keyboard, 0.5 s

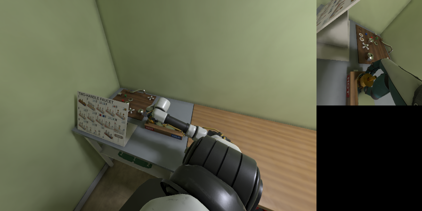R -51 590 514, 0 100 0, -59 -1 81, 32, tips 10 23 124, 25 69 126, 7 70 126, -9 40 57, -21 40 52. Base. Head -48 42. Camera 689, 0 67 74, 100 0 0

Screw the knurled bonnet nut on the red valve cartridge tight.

> e11 x15 thumb 2 -1 0 index -1 1 0 middle 1 1 1 ring -1 2 -1
